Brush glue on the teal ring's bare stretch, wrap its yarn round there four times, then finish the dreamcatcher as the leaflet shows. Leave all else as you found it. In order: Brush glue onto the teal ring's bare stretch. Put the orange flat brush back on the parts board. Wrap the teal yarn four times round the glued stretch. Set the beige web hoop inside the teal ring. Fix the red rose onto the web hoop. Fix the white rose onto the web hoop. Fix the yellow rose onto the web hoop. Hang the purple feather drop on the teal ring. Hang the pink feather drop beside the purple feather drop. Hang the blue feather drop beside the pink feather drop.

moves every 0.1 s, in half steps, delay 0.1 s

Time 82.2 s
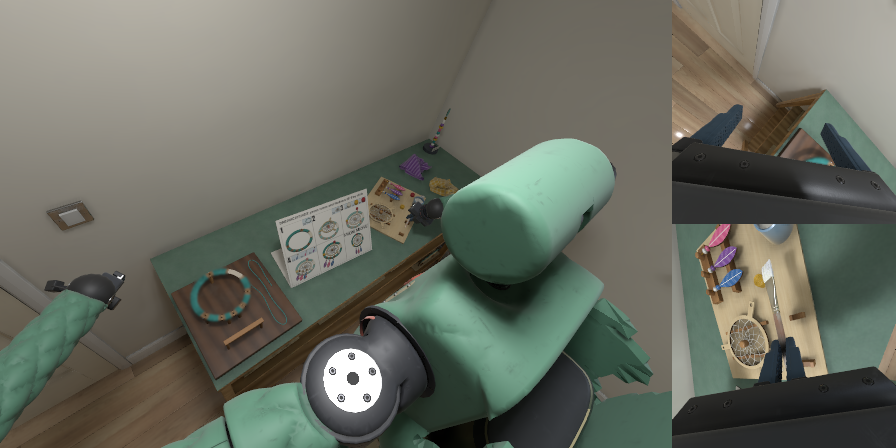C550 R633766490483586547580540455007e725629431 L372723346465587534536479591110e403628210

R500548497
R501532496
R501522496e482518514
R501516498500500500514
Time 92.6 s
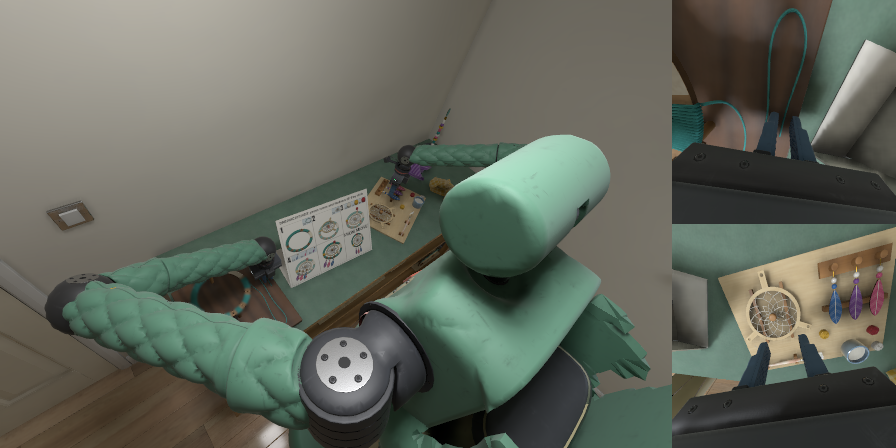C550 R608746511500600499548501588040e705633451 L476778400505600504580493560017e401662314

L500506497501502498497
hold
L501504498500500500497
hold
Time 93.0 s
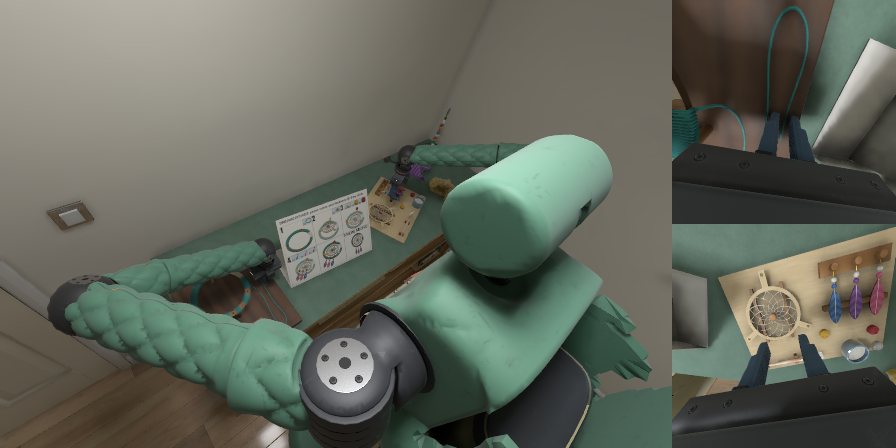C550 R608746511500600499548501588040e704633451 L476779400505600504580493559015e401663314

L503504500501500498497
R500496497
hold
hold
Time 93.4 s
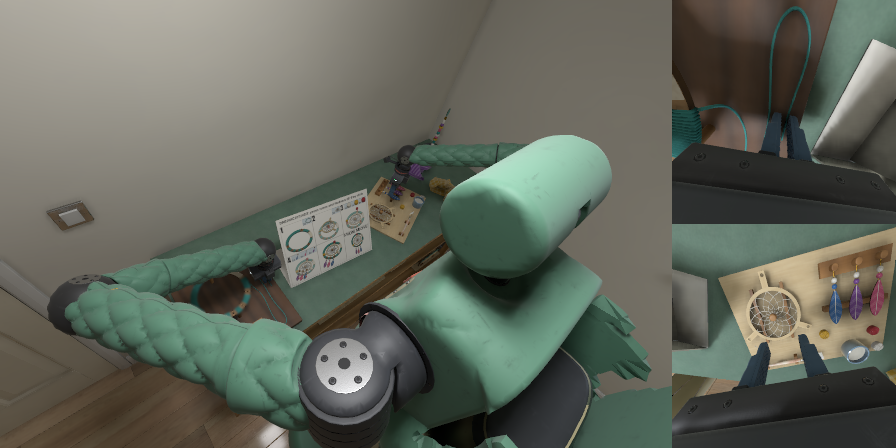C550 R608746511500600499548501588040e704633451 L475779399505600503580494560010e401663314

hold
hold
hold
hold
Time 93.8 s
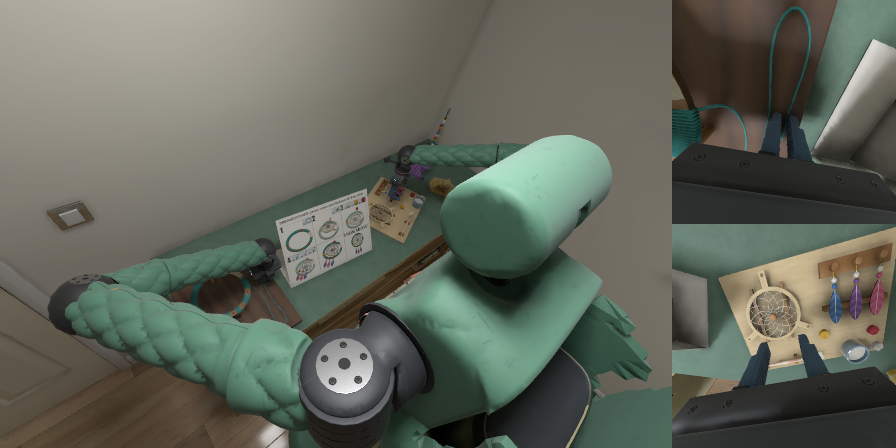C550 R608746511500600499548501588040e704633451 L475779399504600503580495560010e401663314

hold
hold
hold
hold
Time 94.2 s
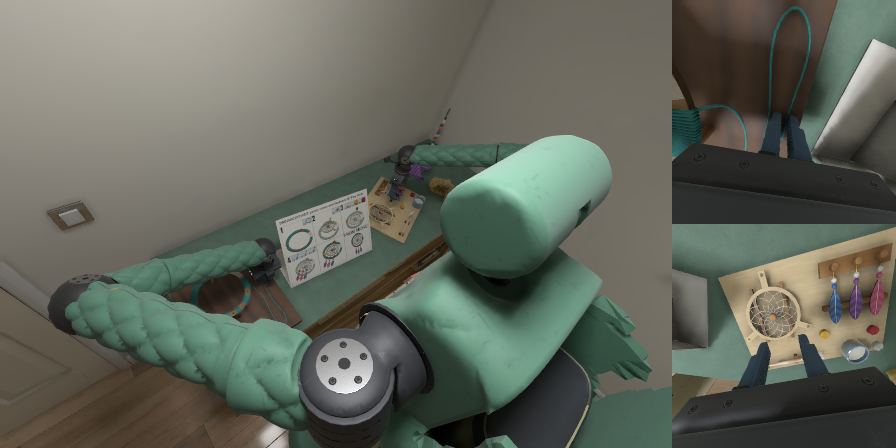C550 R608746511500600499548501588040e704633451 L475779399504600503580495560010e401663314

hold
hold
hold
hold
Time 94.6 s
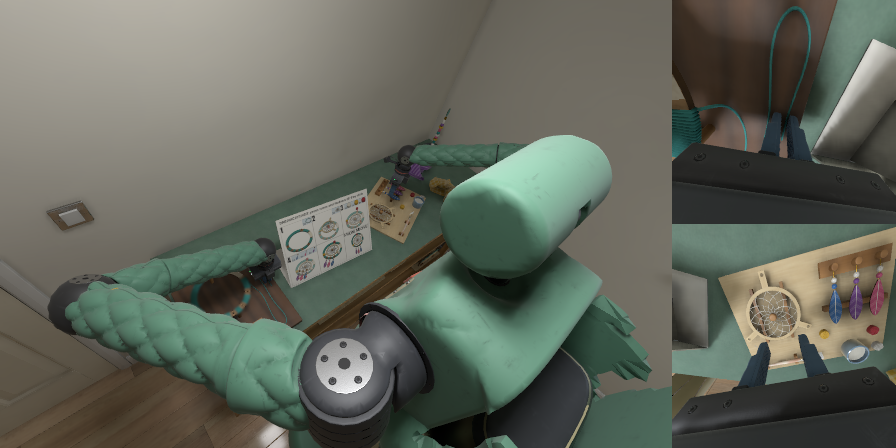C550 R608746511500600499548501588040e704633451 L475779399504600503580495560010e401663314

hold
hold
hold
hold
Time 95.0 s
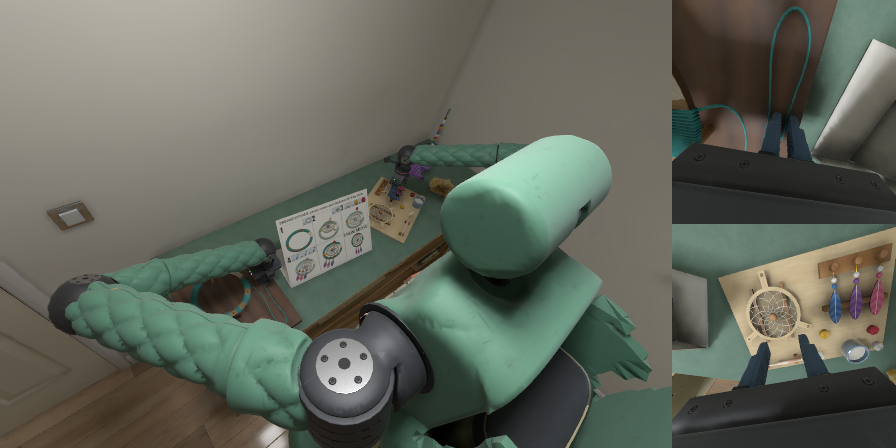C550 R608746511500600499548501588040e704633451 L475779399504600503580495560010e401663314

hold
hold
hold
hold
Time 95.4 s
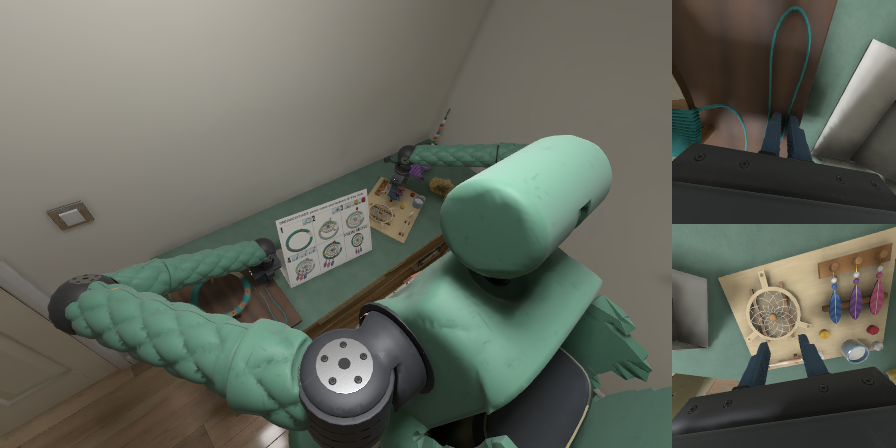C550 R608746511500600499548501588040e704633451 L475779399504600503580495560010e401663314

hold
hold
hold
hold
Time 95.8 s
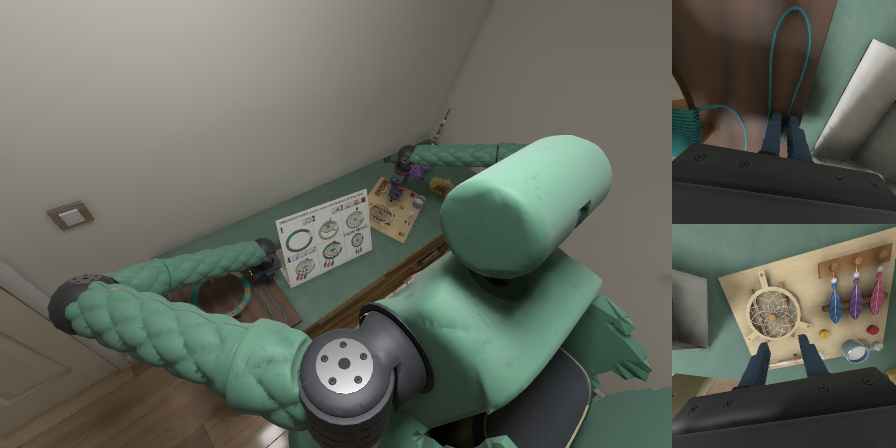C550 R608746511500600499548501588040e704633451 L475779399504600503580495560010e401663314

hold
hold
hold
hold
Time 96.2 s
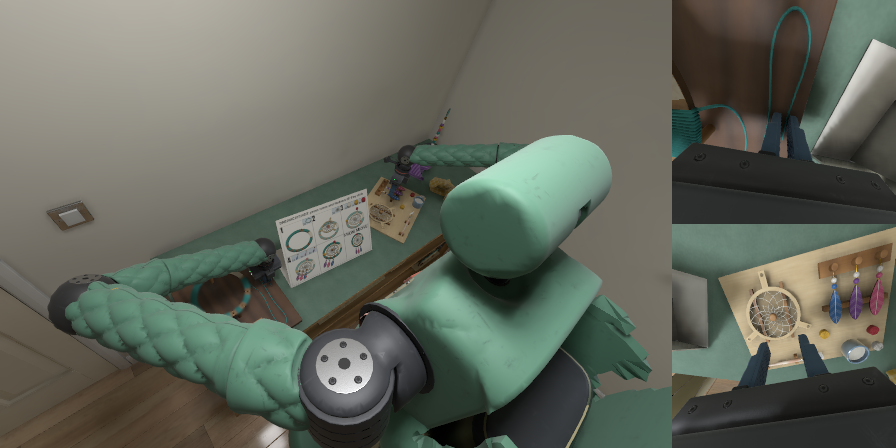C550 R608746511500600499548501588040e704633451 L475779399504600503580495560010e401663314

hold
hold
hold
hold
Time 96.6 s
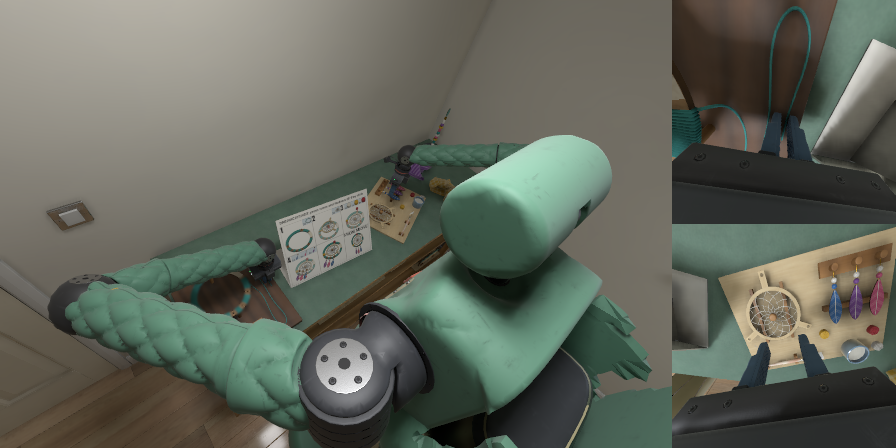C550 R608746511500600499548501588040e704633451 L475779399504600503580495560010e401663314

hold
hold
hold
hold
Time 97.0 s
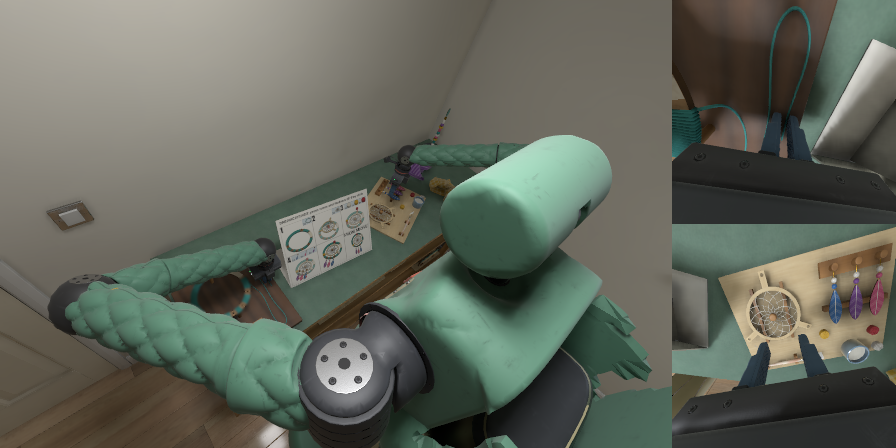C550 R608746511500600499548501588040e704633451 L475779399504600503580495560010e401663314

hold
hold
hold
hold
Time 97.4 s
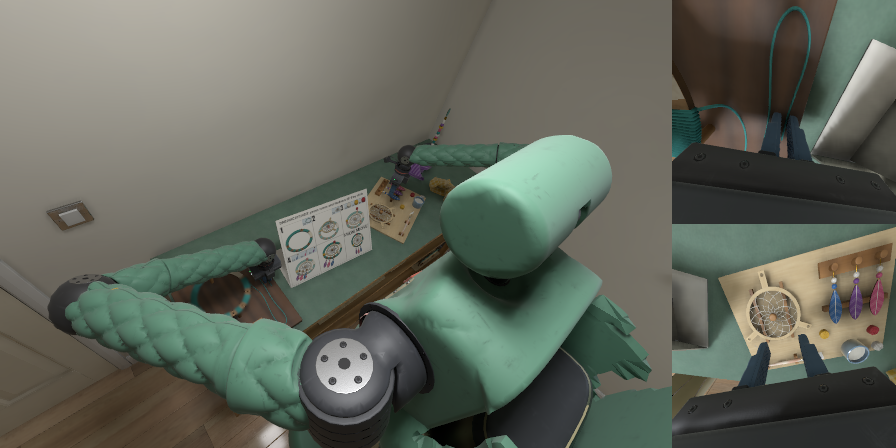C550 R608746511500600499548501588040e704633451 L475779399504600503580495560010e401663314

hold
hold
hold
hold
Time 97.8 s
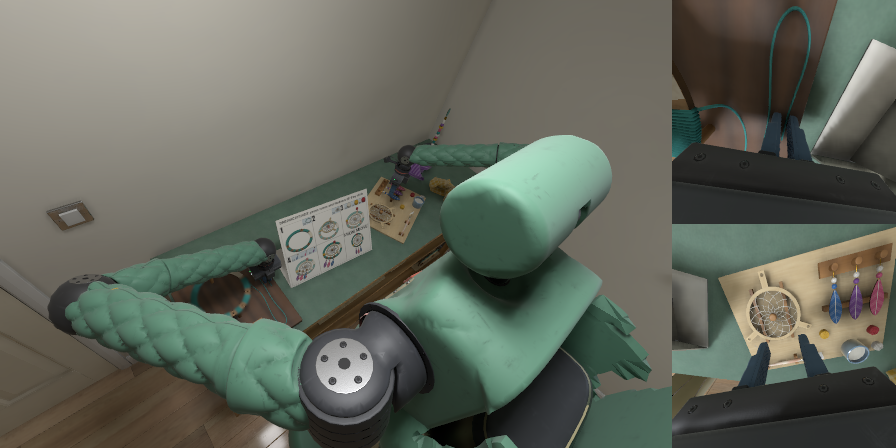C550 R608746511500600499548501588040e704633451 L475779399504600503580495560010e401663314

hold
hold
hold
hold
